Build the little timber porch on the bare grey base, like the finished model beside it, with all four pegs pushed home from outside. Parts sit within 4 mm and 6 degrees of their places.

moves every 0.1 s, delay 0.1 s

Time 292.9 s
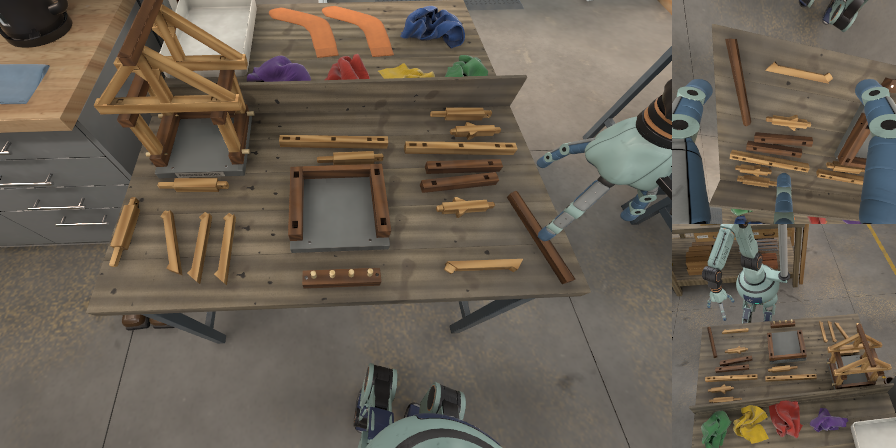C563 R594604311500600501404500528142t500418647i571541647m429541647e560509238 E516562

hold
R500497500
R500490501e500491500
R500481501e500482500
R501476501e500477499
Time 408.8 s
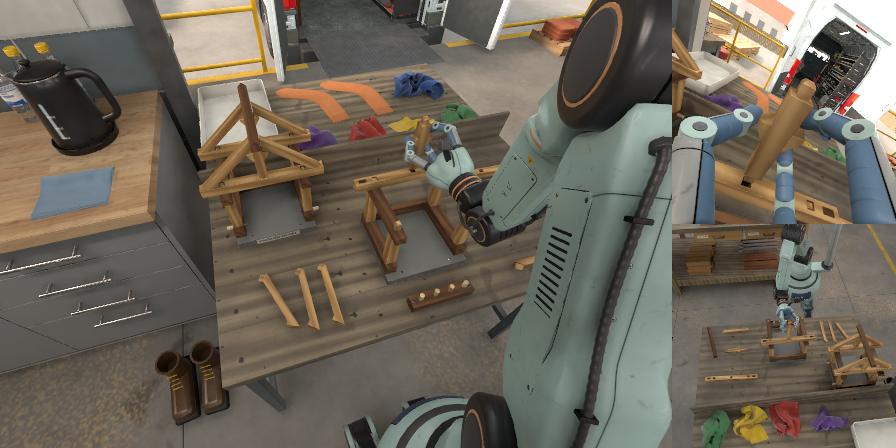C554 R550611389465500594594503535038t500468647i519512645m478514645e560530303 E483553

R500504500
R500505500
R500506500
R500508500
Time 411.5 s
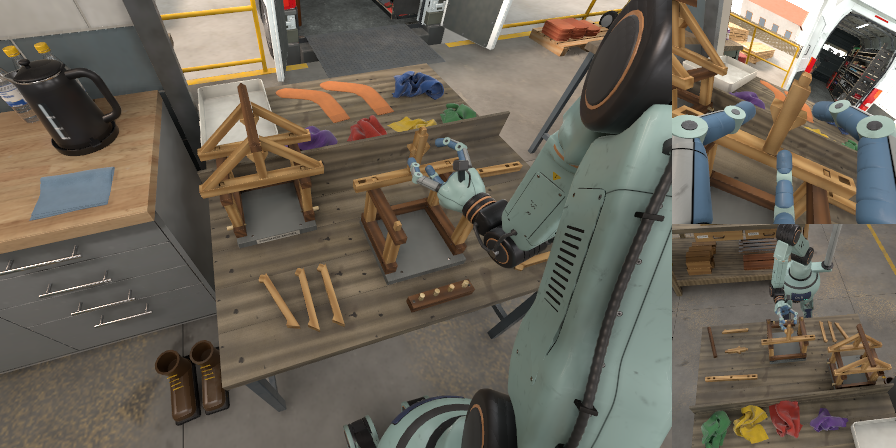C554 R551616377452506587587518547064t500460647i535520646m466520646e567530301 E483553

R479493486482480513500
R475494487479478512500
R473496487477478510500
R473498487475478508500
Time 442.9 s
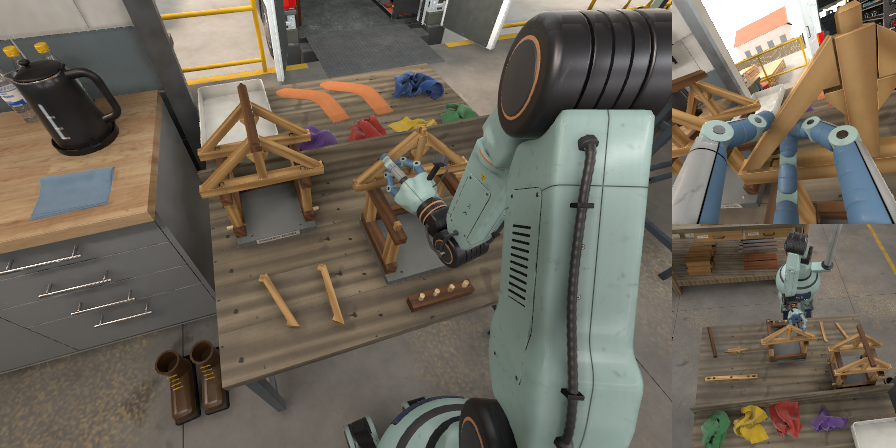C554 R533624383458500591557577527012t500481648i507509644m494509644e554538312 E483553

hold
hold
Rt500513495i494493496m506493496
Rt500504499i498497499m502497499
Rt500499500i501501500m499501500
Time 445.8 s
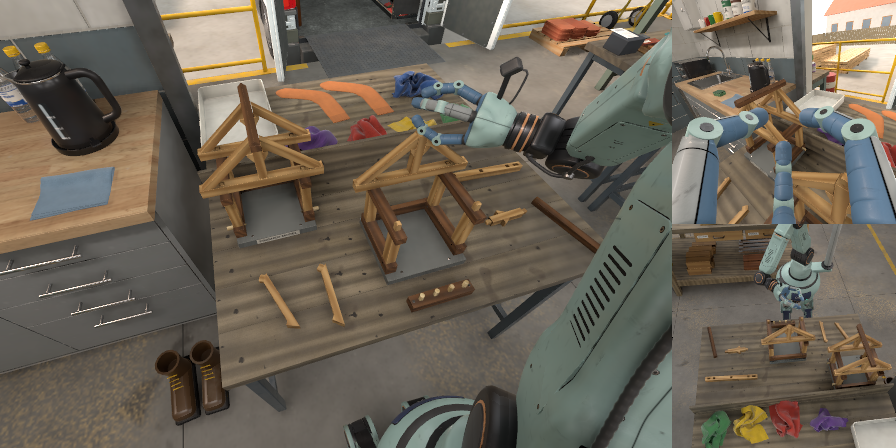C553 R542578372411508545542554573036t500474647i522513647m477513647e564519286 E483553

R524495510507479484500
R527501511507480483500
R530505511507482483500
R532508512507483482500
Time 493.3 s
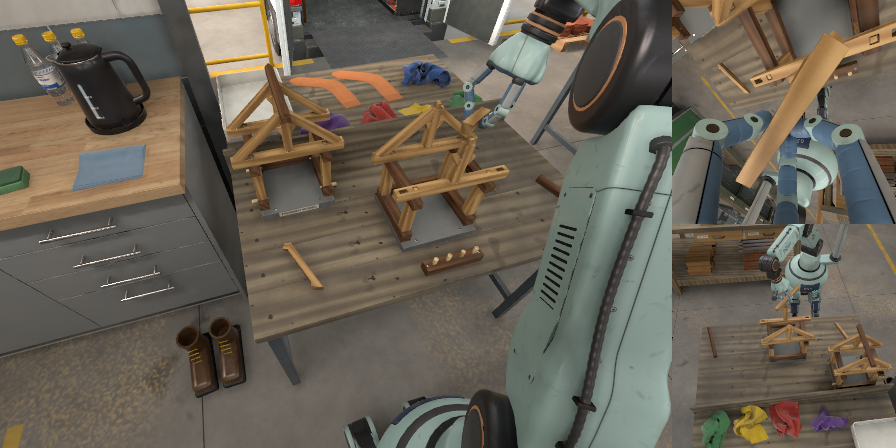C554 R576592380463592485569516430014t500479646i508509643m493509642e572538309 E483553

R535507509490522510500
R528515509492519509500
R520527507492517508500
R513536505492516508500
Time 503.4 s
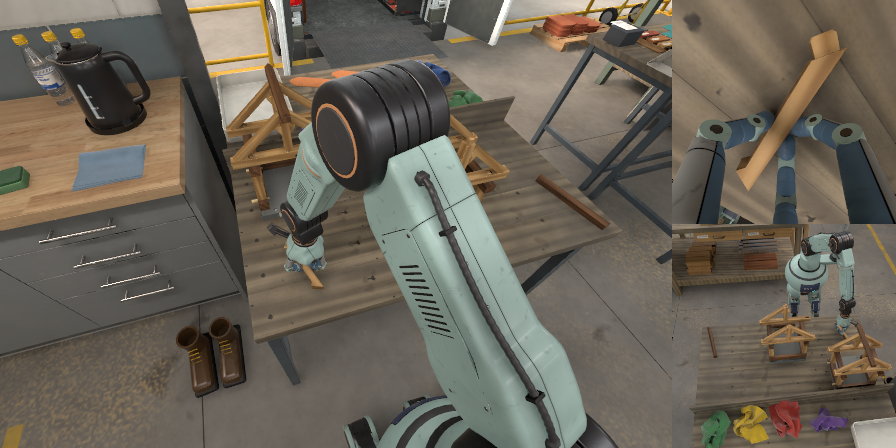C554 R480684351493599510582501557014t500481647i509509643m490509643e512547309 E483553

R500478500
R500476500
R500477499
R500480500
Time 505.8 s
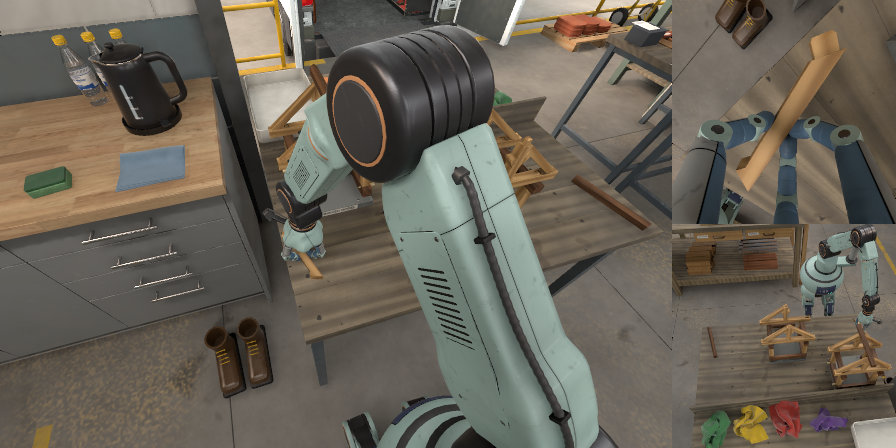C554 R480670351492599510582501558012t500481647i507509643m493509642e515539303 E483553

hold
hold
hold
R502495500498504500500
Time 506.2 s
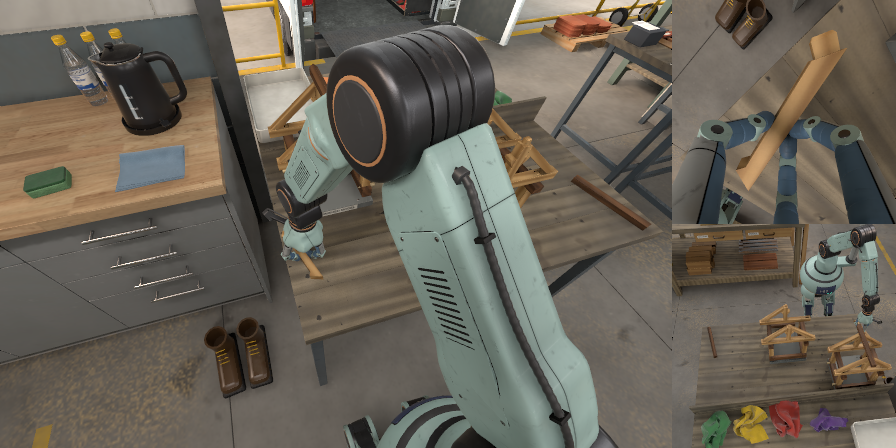C554 R480670351492599510582501557012t500481647i507509643m493509642e516539303 E483553

R505489499496509500500
R510481499494515501500
R515475499492520501500
R519469499490524501500
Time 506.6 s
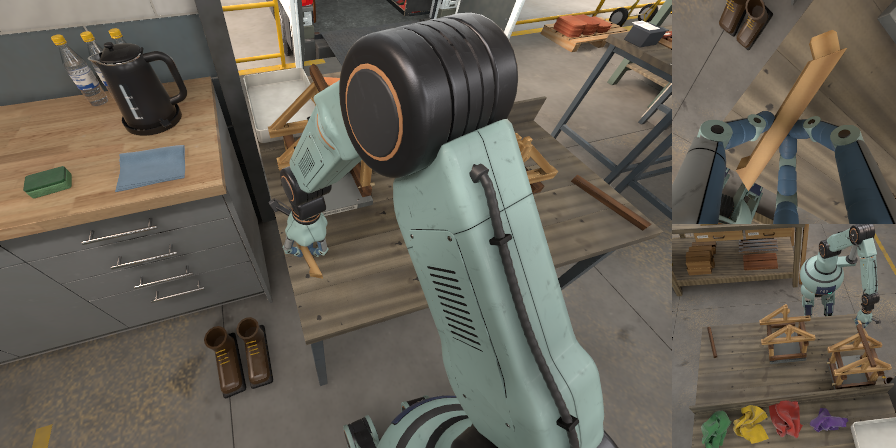C554 R485663350493600503592506538012t500481647i507509643m493509642e520535301 E483553

R521466499489528501500
R522466499488530501500
R523469500487530502500
R524471501487531503500
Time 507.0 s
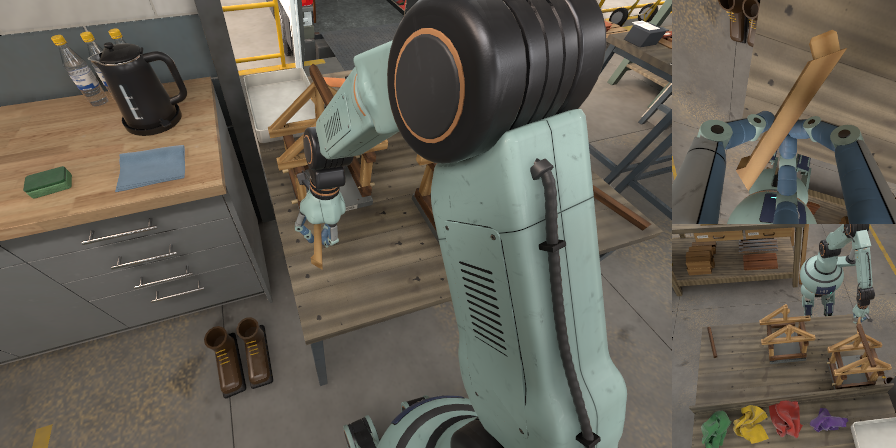C554 R494648350488599489599511493012t500481647i507509643m493509642e529529298 E483553

R524473501487531503500
R525476501487530504500
R526478502487530504500
R527481503487530504500
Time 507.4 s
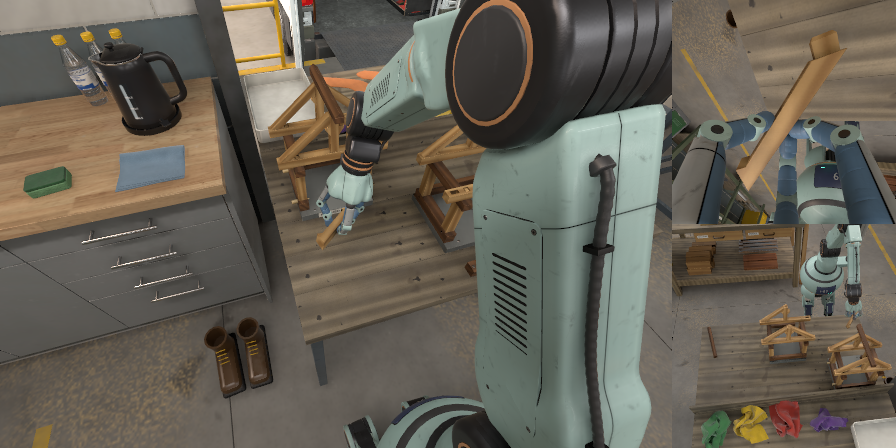C554 R505637350474594479584511447012t500481647i507509643m493509642e538526296 E483553

R527483504487530505500
R528485504488530506500
R529487504488530507500
R529489504488529508500
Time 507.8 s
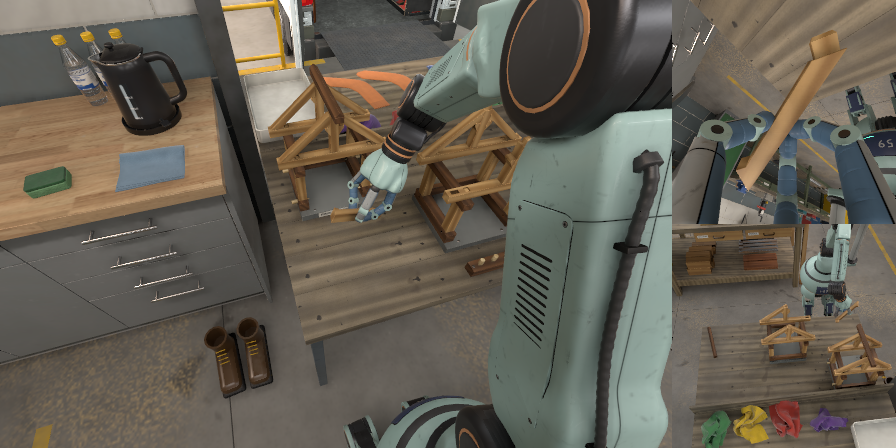C554 R517630351455586478550504414012t500481647i507509643m493509642e547524296 E483553

R529490505488529508500
R529491505489530508500
R529492505489530509500
R529492505490529511500i496490496m504491496
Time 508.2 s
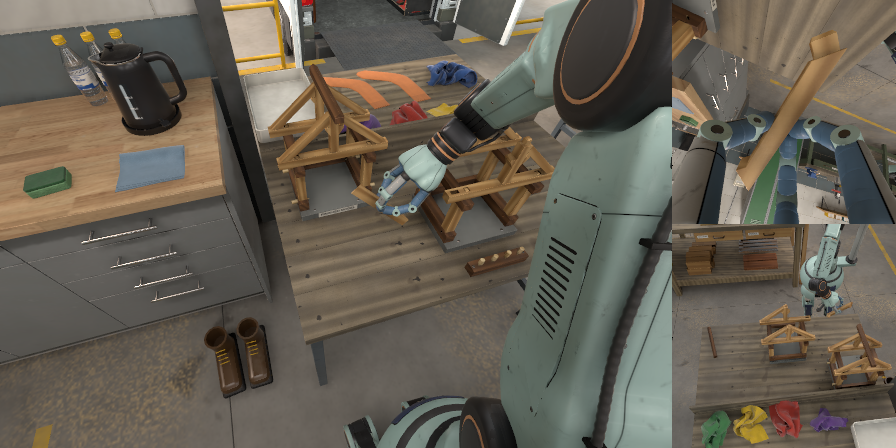C554 R529625354436576489507491401012t500481647i507509643m493509642e555524295 E483553

R530492505490529511500
R530492505491529511500
R530493505492529512500i494491495m505492496
R530493505492529513500
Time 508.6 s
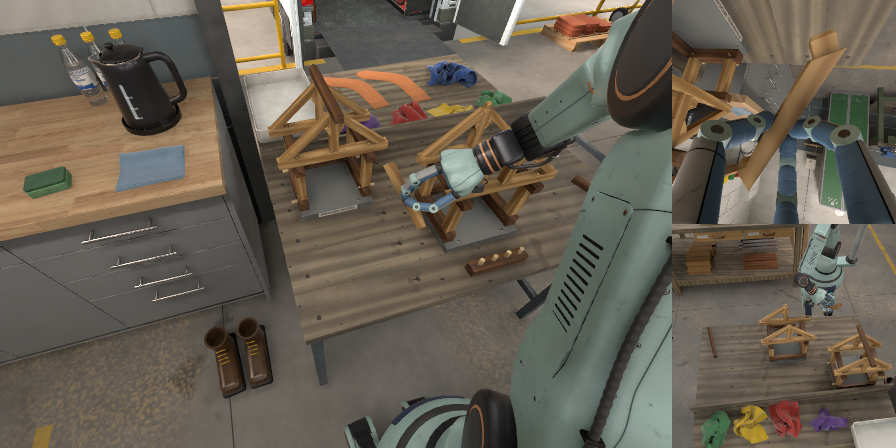C554 R542621357423563512466475409012t500481647i507509643m493509642e564523293 E483553

R531492505493529514500
R532492506495529515500
R532492506496529515500
R532492507496529515500
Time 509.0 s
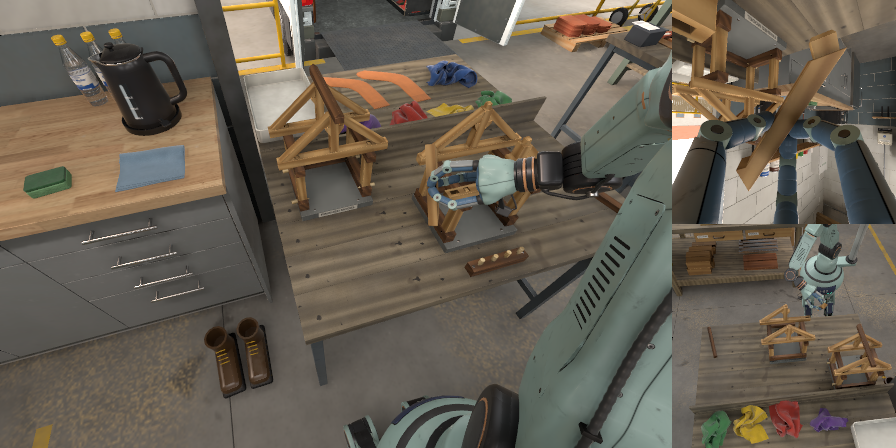C554 R556617360422547542438457434012t500481647i507509643m493509642e570523289 E483553

R532491508497529516500
R532491510499528516500
R533491512501529516500
R532493515502528516500
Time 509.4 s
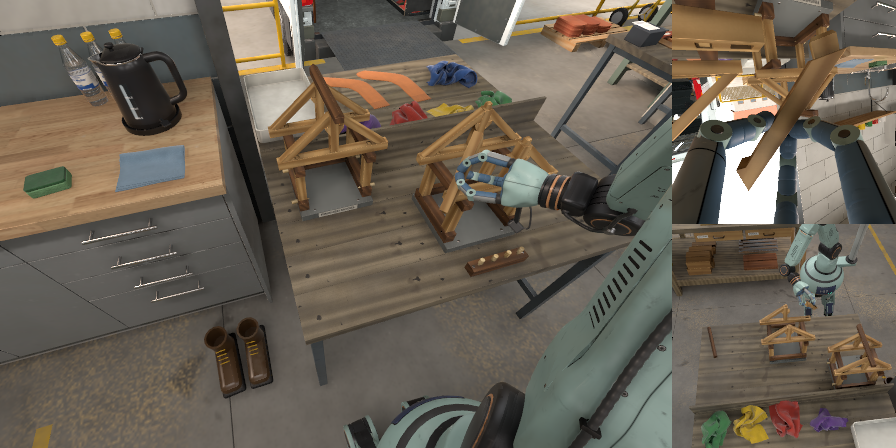C554 R571613366438530573429439465012t500481647i507509643m493509642e575522287 E483553

R529495517503526515500
R521500516503522512500
R513507512503517509500
R506510508503512506500
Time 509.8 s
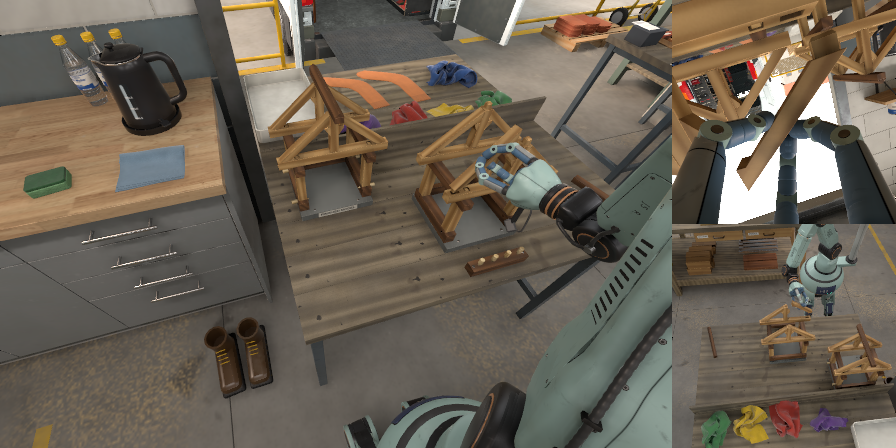C554 R582613373461517591434426485012t500481647i507509643m493509642e577525290 E483553

R502510503502508504500
R500506501
hold
R500500500500500500500
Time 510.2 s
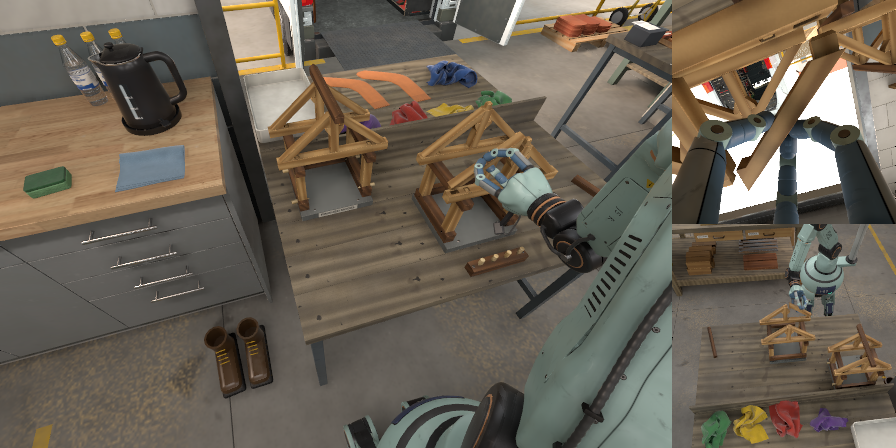C554 R583615374467513593436424488012t500481647i507509643m493509642e578527293 E483553

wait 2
R502502500500501500500
R504503500499501500500
R505504500499501500500
R504504500
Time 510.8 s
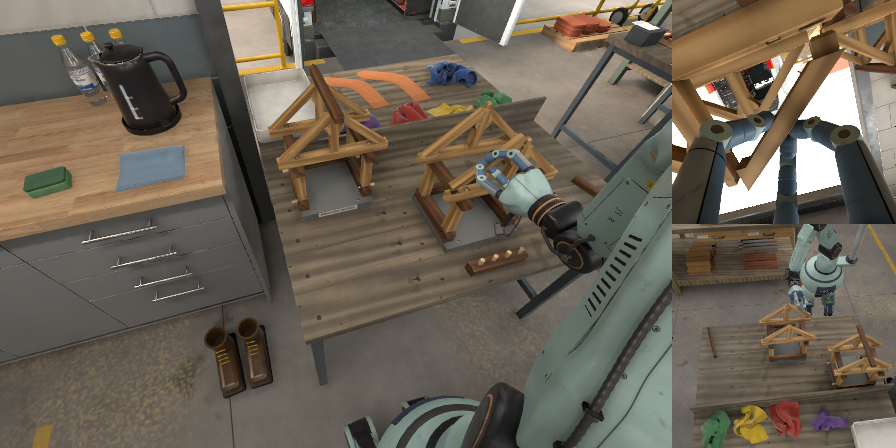C554 R584616374468514594436424490012t500481647i507509643m493509642e579528293 E483553

R502503501
R501503501
R500504500
R500504500
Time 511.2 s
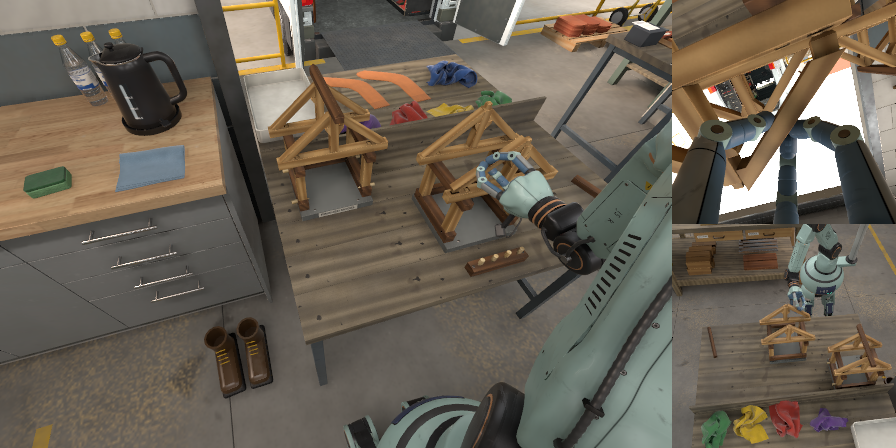C554 R585618374468514594436424490012t500481647i507509643m493509642e580529295 E483553

R500505500
R500506500
R500507500
R500506500
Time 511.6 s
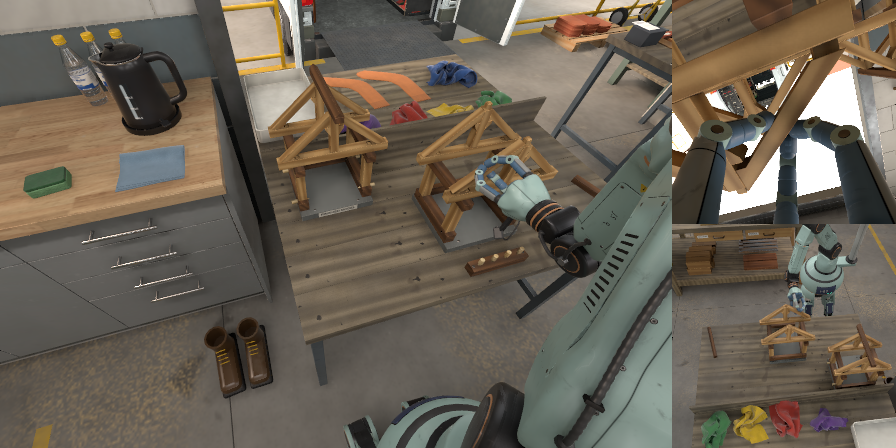C554 R585621374468514594436424490012t500481647i507509643m493509642e581531296 E483553

R500505500
R499504500
hold
hold
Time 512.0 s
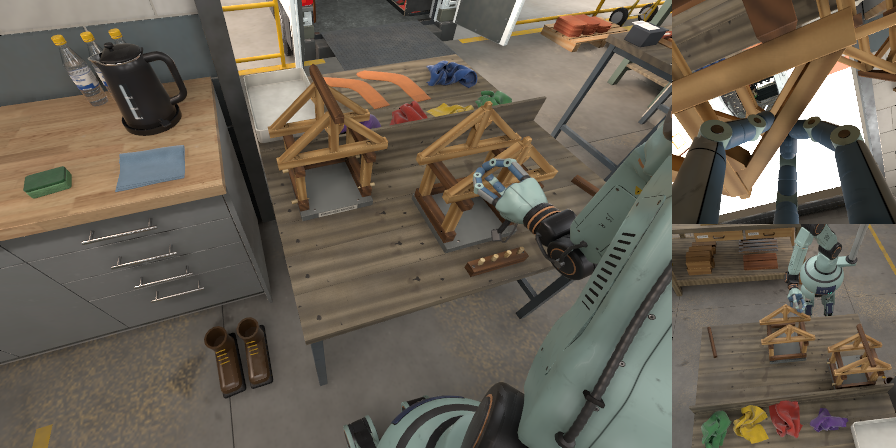C554 R585622374468514594436424490012t500481647i507510643m493510643e582532298 E483553

R500501500i494493496m506493496
Rt500509495i499496498m501496498
Rt500500498i508501502m492501502
Rt500493500i514505504m486504504
Rt500492500i515505504m485505504
Rt500493501i514503503m487503503
Rt500497500i506500501m494500501
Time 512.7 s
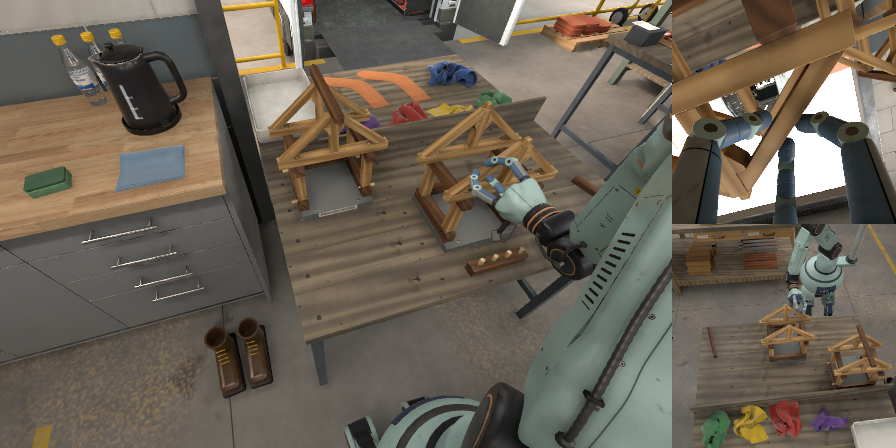C554 R585622374468514594436424490033t500475646i519514646m480514646e582532298 E483553

Rt500500501i502499500m498499500
R501499499t500501500i499499500m501499500
R503498492
R505498484
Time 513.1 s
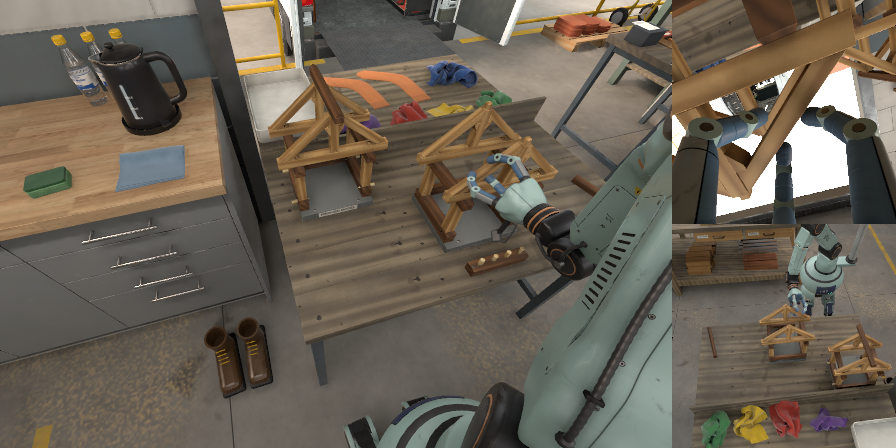C554 R585622373468514594436424490037t500474647i523514647m477513647e582531297 E483553

R506497481500499498500
R507497482501497496500
R511501485503494491500
R516505489504490486500
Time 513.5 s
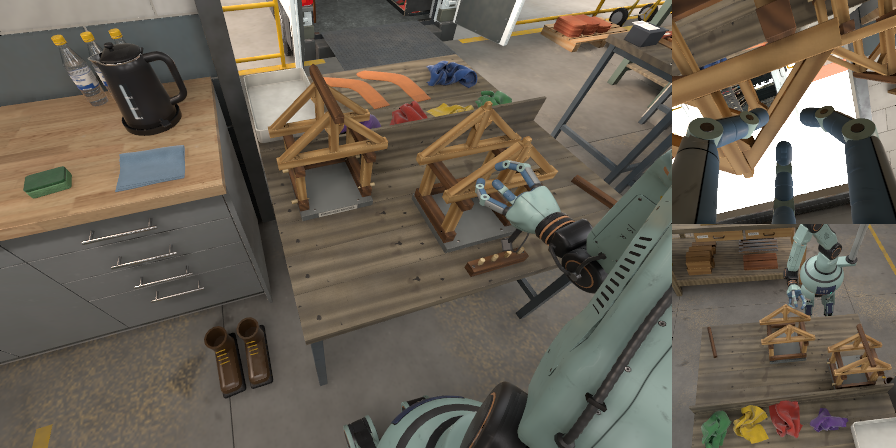C554 R588621366467515593434426488036t500474647i523513647m477513647e584530293 E483553

R521509494506486481500
R525513499508483477500
R527515502509481475500
R527515504509481474500
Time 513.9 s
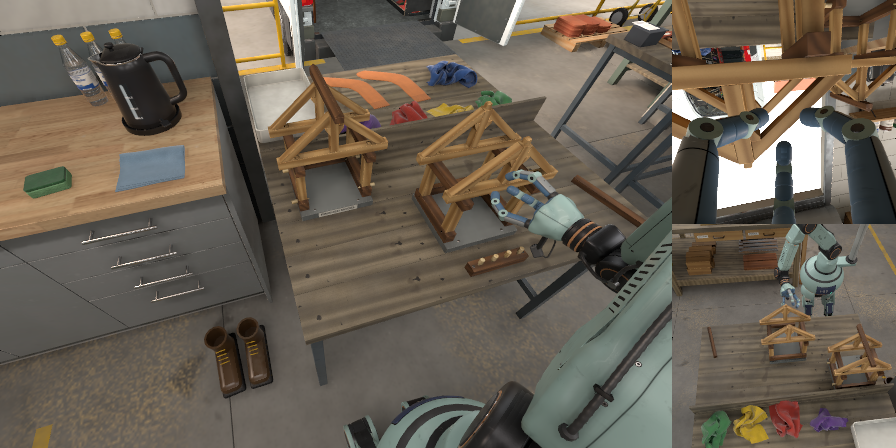C554 R598626363451519585419454464036t500474647i523513647m477513647e597537293 E483553

R525515505510481474500
R524514505511481475500
R524514504511481476500
R524514504511480475500
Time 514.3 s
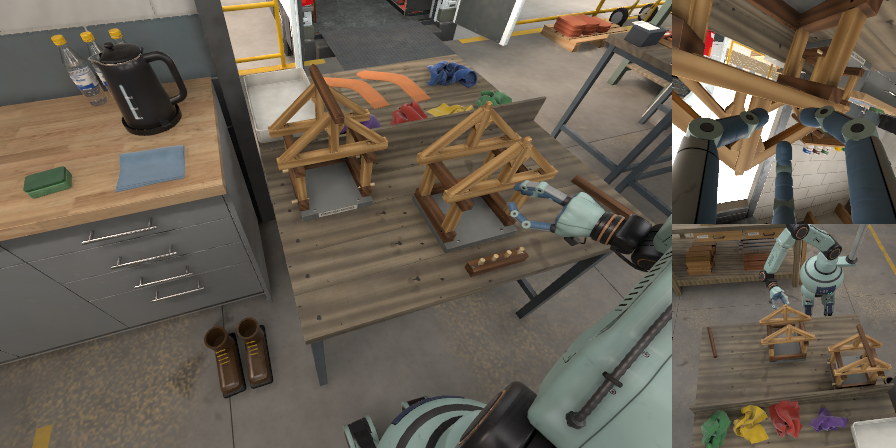C554 R608633364437528572424494435036t500474647i523513647m477513647e605546295 E483553

R523513505512480475500
R522513505512480476500
R521513504512480477500
R521513504512479477500
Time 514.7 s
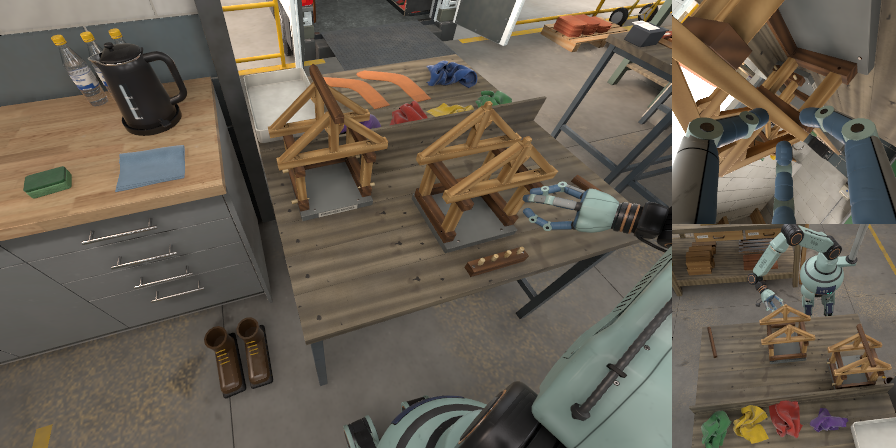C554 R618639366429542557452531418036t500474647i523513647m477513647e611554298 E483553

R521513504512478478500
R521512504512478478500
R520512504512477478500
R520512504512477478500
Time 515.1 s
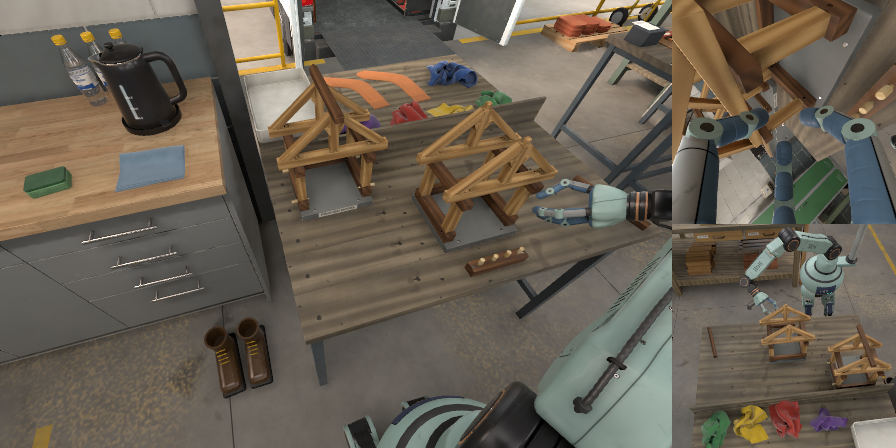C554 R628645367429557542496556417036t500474647i523513647m477513647e614561301 E483553

R520513505511477479500
R521513504511476479500
R521513504510475480500
R520513504509475480500
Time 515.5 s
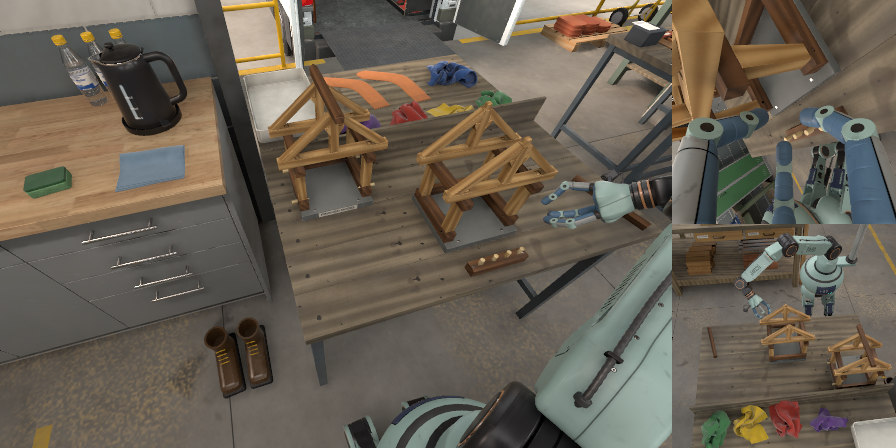C554 R637651368438573528544562436036t500474647i523513647m477513647e615569304 E483553

R520513504509474480500
R521514504508474480500
R522514505507473481500
R523515504506473481500
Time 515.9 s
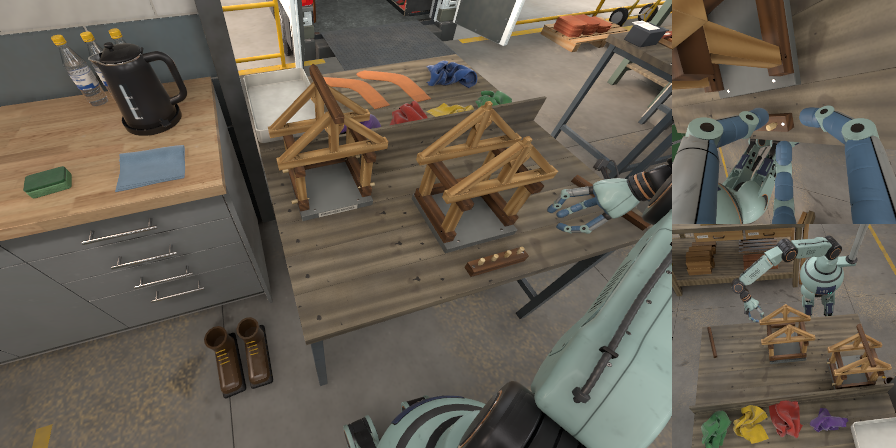C554 R646657370451585517577552464036t500474647i523513647m477513647e615573306 E483553

R523515504505473481500
R523515504504472481500
R524516505503472481500
R524517505502473482500
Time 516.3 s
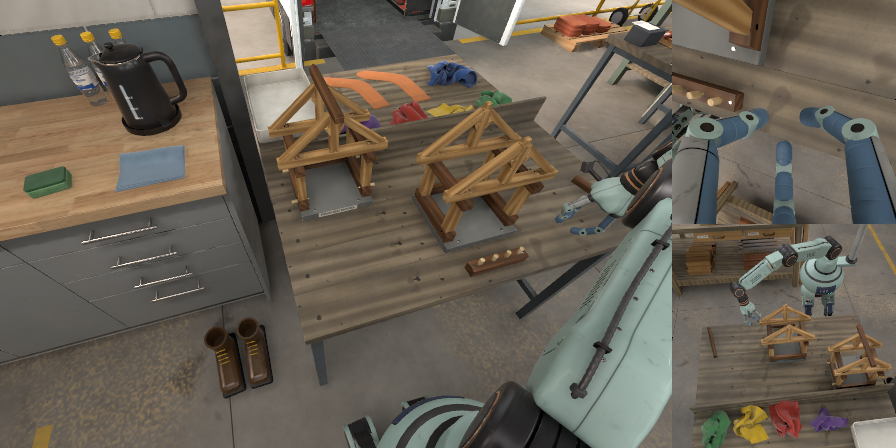C554 R658665371475596507596525510036t500474647i523513647m477513647e614580310 E483553

R523515504500476484500
R519513503499480486500
R513509502499484490500
R508505502499489493500
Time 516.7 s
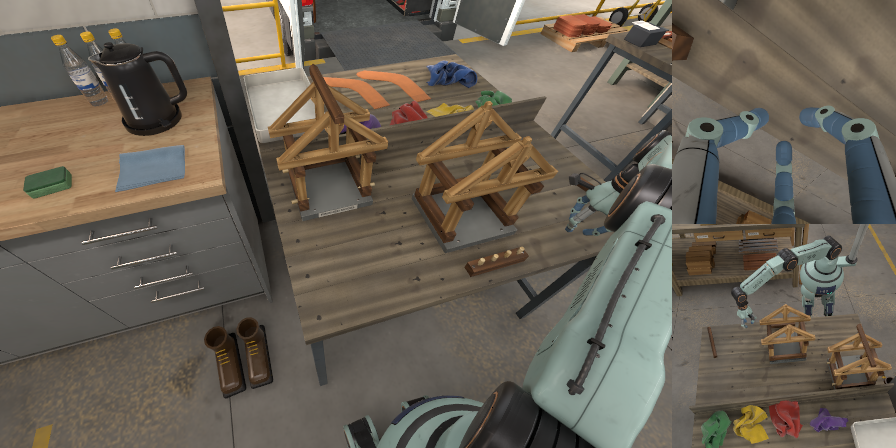C554 R668671373495600501590504543036t500474647i523513647m477513647e612584313 E483553

R503503501500495496500
R500501500
hold
hold
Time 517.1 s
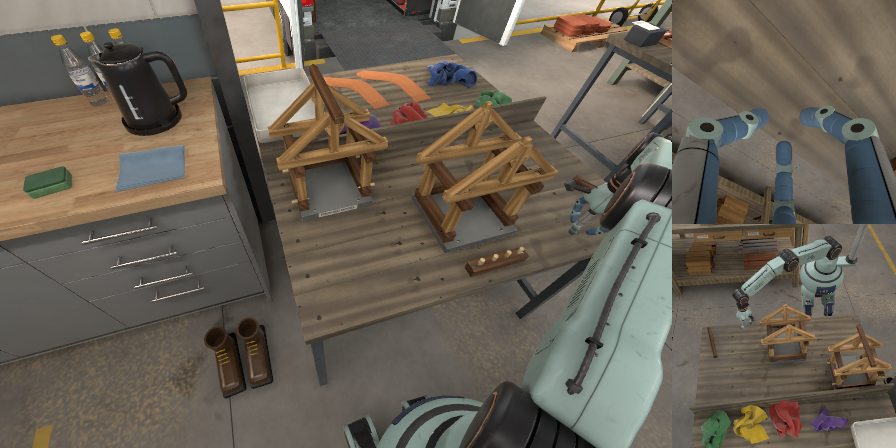C554 R669672373500600501587499549036t500474647i523513647m477513647e612583313 E483553

hold
B501497500
B502493500
B504488500
B506483500
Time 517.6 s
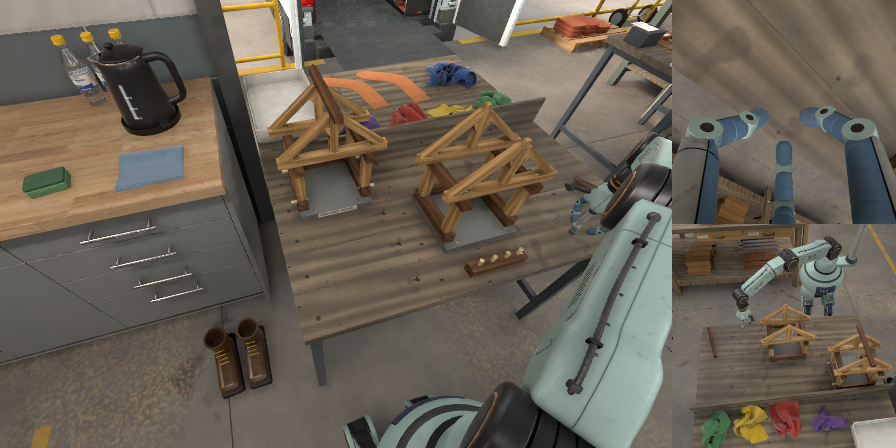C553 R669672373500600501587499549036t500474647i523513647m477513647e613583314 E483553

B508479500
B509475500
B510472500
B512469500
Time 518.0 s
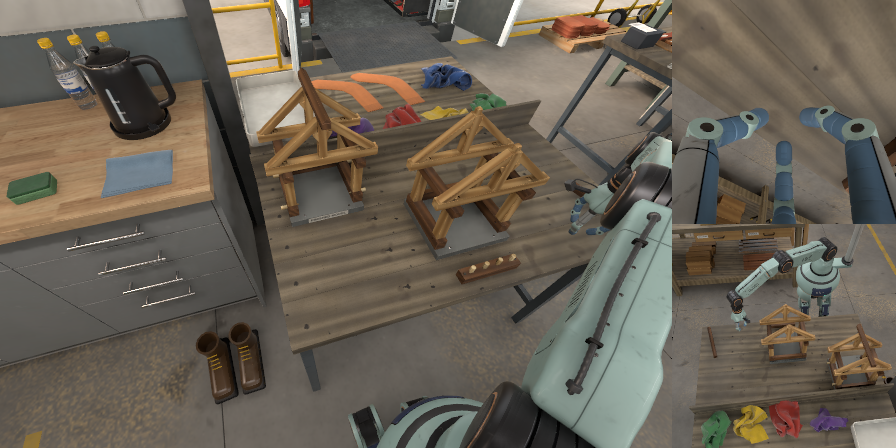C554 R669672373500600501587499549036t500474647i523513647m477513647e613583314 E483553

B513467500
B513465500
B513464500
B513464500
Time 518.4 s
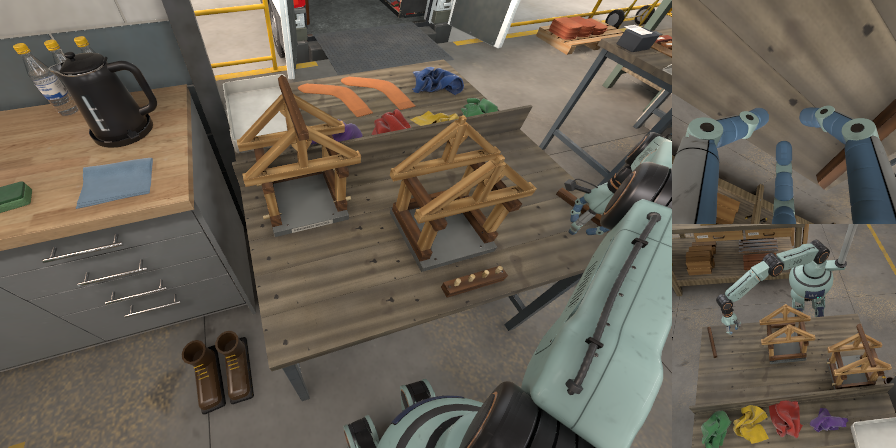C554 R669672373500600501587499549036t500474647i523513647m477513647e612583313 E483553

B513464500
B513465500
B512467500
B511469500
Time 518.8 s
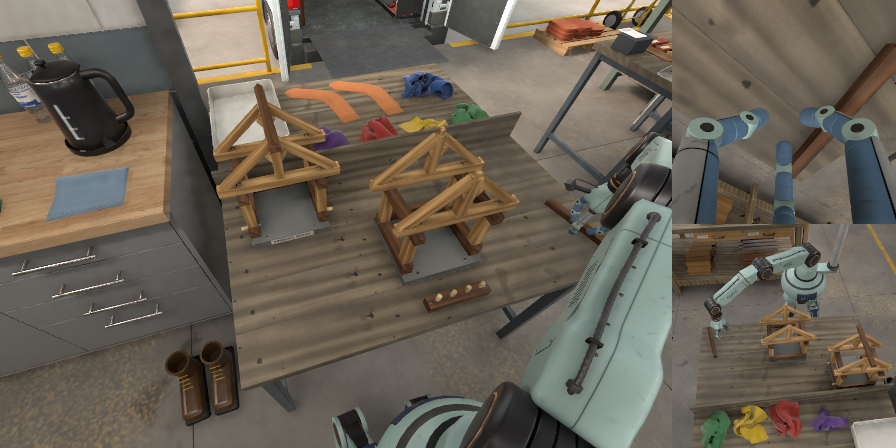C554 R669672373500600501587500549036t500474647i523513647m477513647e613583314 E483553

B511471499
B510474499
B508478500
B506483501
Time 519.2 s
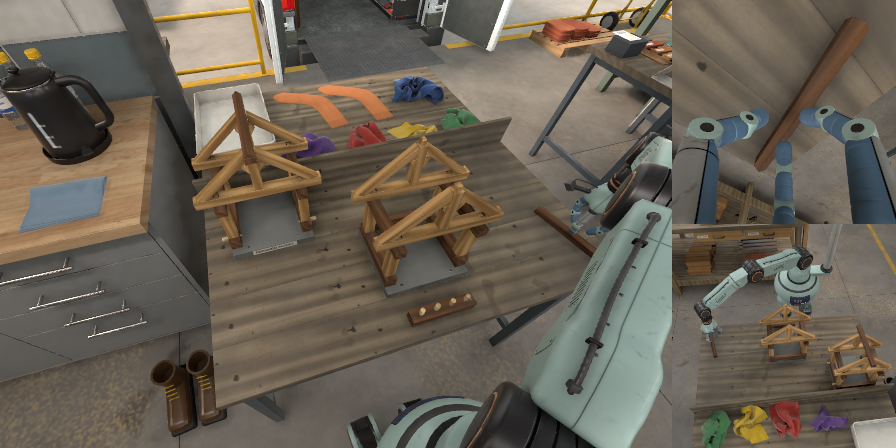C554 R669672373500600501587500549036t500474647i523513647m477513647e613583313 E483553

B504488500
B503492500
hold
R500500500
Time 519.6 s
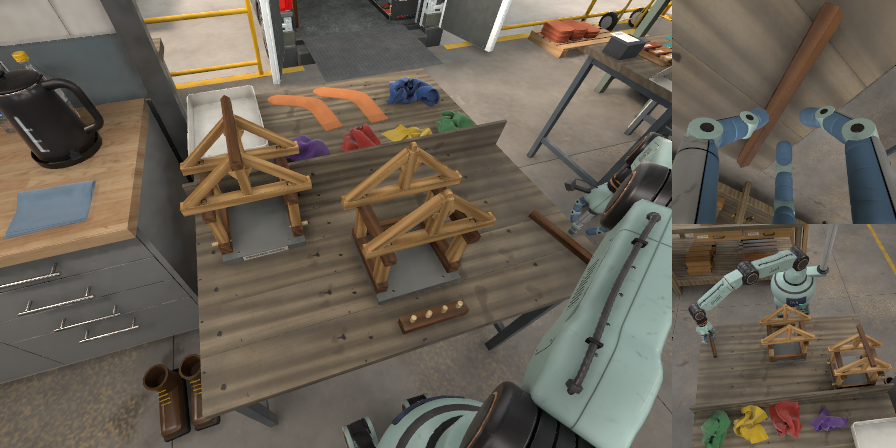C554 R669672373500600501587500549036t500474647i523513647m477513647e612583313 E483553

hold
hold
hold
hold
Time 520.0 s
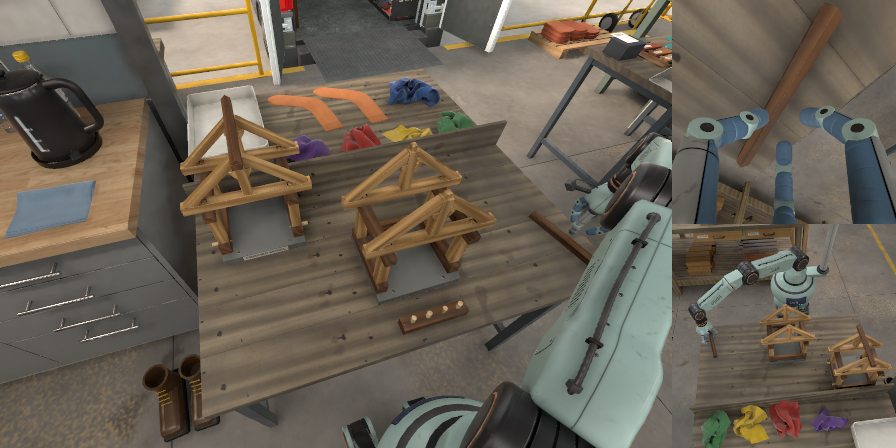C554 R669672373500600501587499549036t500474647i523513647m477513647e612583313 E483553

hold
R500492498
R499486496
R499489496
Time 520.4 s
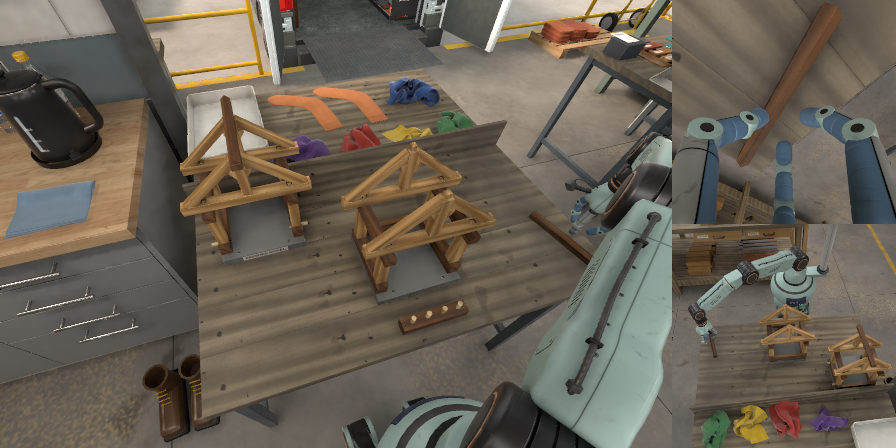C554 R669669373500600501587499549036t500474647i523513647m477513647e611580312 E483553

R500499497499499500500
R500509499
R500514500
R500510500
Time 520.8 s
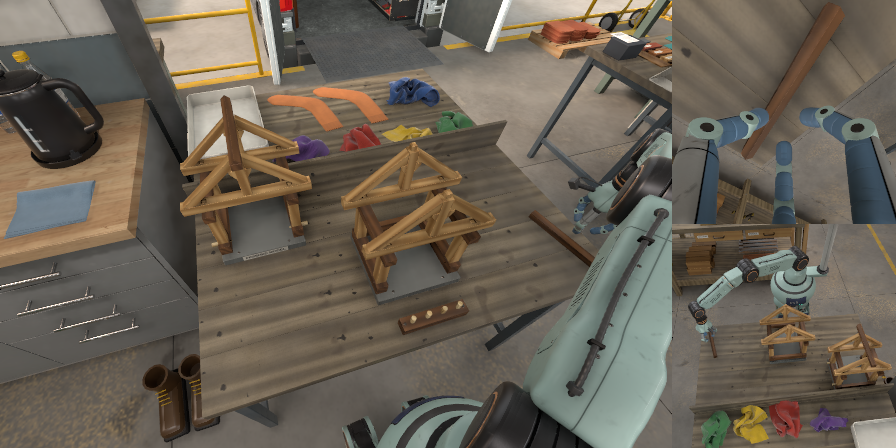C554 R669670372500600500587500550036t500474647i523513647m477513647e612581312 E483553

hold
hold
hold
R500506500t500494500i505503500m495503500
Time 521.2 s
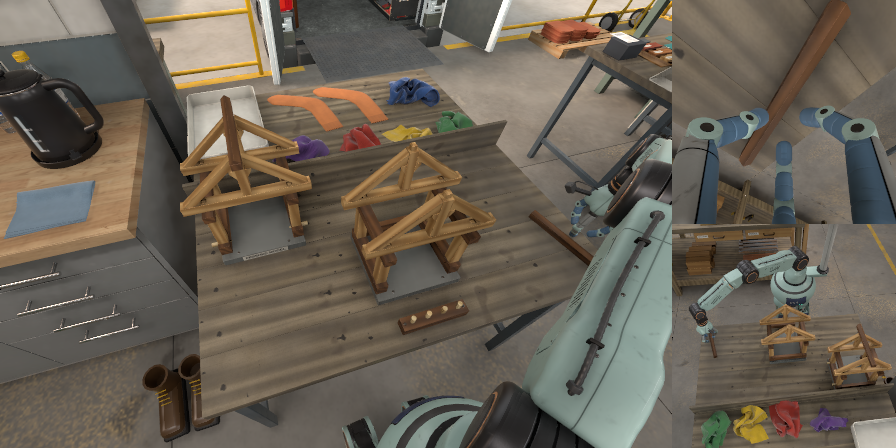C554 R669672372500600500587500550036t500474647i523513647m477513647e612582313 E483553

R500513501
R500517501500500499500t500495500
R501517500
R500516500
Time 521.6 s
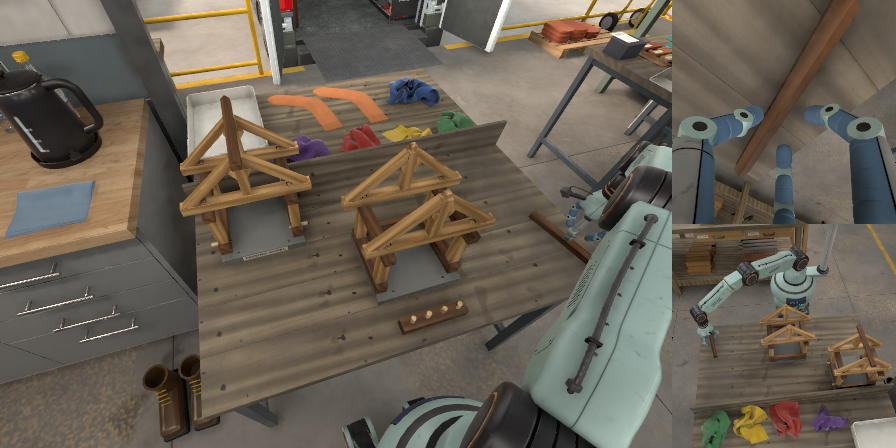C554 R669679372501600500587499550048t500468647i527516647m473516647e612586313 E483553

R500514500
R500513500
R500512500
R501507500
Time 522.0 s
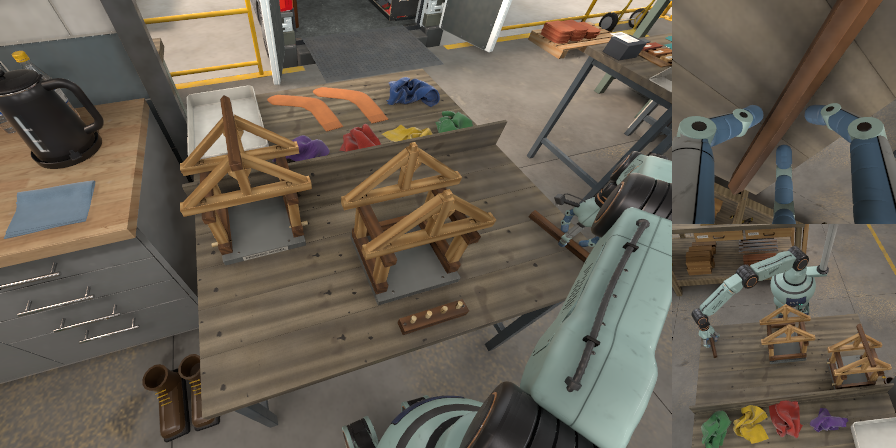C554 R669685372501600500587499550048t500468647i528516647m472516647e613590314 E483553

hold
R500500500
hold
Rt500506500i495497500m505497500
Rt500512500i489494500m511494500
Rt500512500i489494500
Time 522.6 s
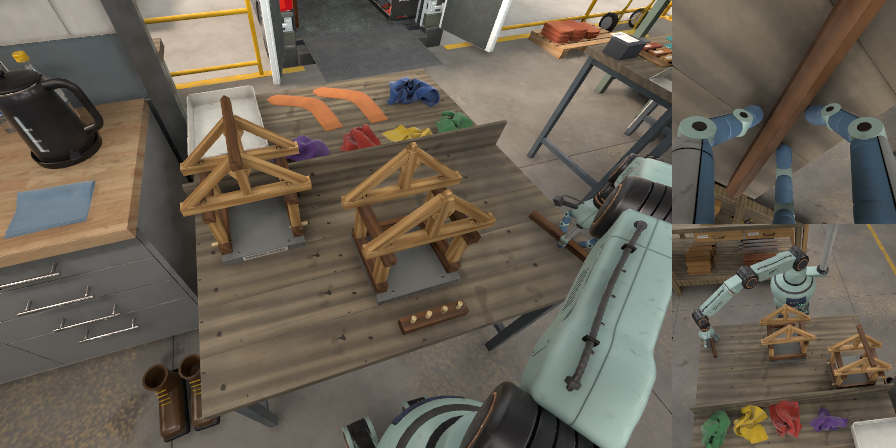C554 R669685372501600500587499550043t500471647i526515647m474515647e613590314 E483553

Rt500509500i489493500m511494500
Rt500503498i496497497m504497497
Rt500509495i491493494m509493494
Rt500515492i486489490m513489490
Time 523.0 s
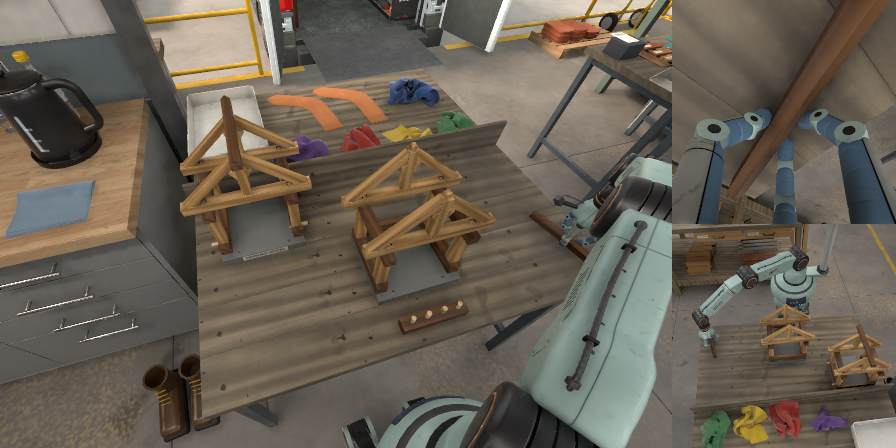C554 R669685372501600500587499550026t500477647i517511647m484511646e613590314 E483553

Rt500516492i488490492
R500498500t500518492i491489494m509489494
R500492500t500516493i491490494m509490494
R500484500m509490494
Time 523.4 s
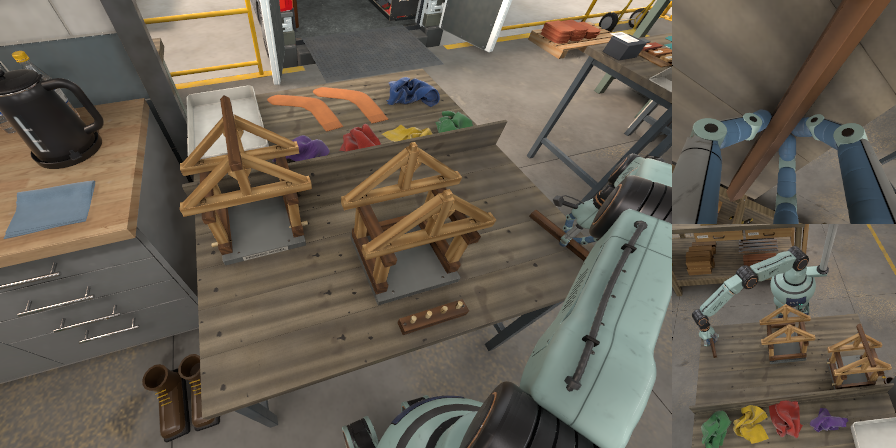C554 R669685372501600500587499550018t500478646i510510643m490510643e613590314 E483553

R499478500500496500500
R497474500500491500500
R492474500500484500500
R485474501500477500500
